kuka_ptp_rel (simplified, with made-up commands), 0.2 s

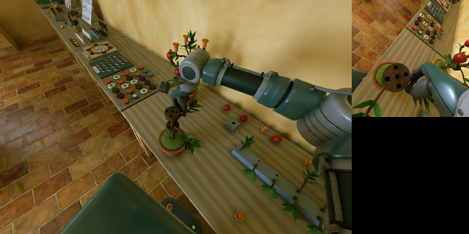R joints 93 -1 -91 89 88 -75 20, 415 209 1097, -12 -36 -93, 31 87 -38, 3, tips 14 38 125, 23 56 126, 6 55 125, -10 43 56, -22 41 51. Torso joints 800. Base. Camera 116 41 1514, 50 34 -79, 56 -83 0

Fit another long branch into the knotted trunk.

PTP_REL {A1 -0.05, A2 0.00, A3 -0.04, A4 0.00, A5 -0.05, A6 0.04, A7 0.01}
GRIP(0.0)
